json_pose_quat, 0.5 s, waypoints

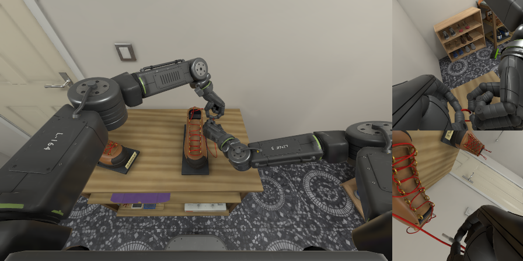R 536 -70 278, 97 -17 -20, 17 99 0, 0, tips 15 30 90, 16 45 91, 5 36 61, -8 34 55, -18 33 49. L 542 -69 300, -28 12 -95, -13 98 17, 0, tips 15 -32 91, 16 -43 92, 6 -38 54, -8 -35 48, -18 -34 44. Base. Head 0 50. Camera 132 -1 719, 64 0 -77, 0 -100 0
{"right": {"position": [0.536, -0.070, 0.278], "rotation": [0.631, 0.065, 0.771, -0.056], "gripper": 0.000, "thumb": [0.015, 0.030, 0.090], "index": [0.016, 0.045, 0.091], "middle": [0.005, 0.036, 0.061], "ring": [-0.008, 0.034, 0.055], "little": [-0.018, 0.033, 0.049]}, "left": {"position": [0.542, -0.069, 0.300], "rotation": [0.137, 0.078, -0.985, -0.074], "gripper": 0.000, "thumb": [0.015, -0.032, 0.091], "index": [0.016, -0.043, 0.092], "middle": [0.006, -0.038, 0.054], "ring": [-0.008, -0.035, 0.048], "little": [-0.018, -0.034, 0.044]}, "base": [0.000, 0.000, 0.000], "head": [0.001, 0.874]}

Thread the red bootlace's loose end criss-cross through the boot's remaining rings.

{"right": {"thumb": [0.016, 0.034, 0.088], "index": [0.017, 0.041, 0.090], "middle": [0.005, 0.037, 0.056], "ring": [-0.008, 0.033, 0.052], "little": [-0.017, 0.033, 0.045]}, "left": {"position": [0.541, -0.070, 0.300], "thumb": [0.015, -0.038, 0.088], "index": [0.017, -0.037, 0.088]}, "head": [-0.001, 0.873]}
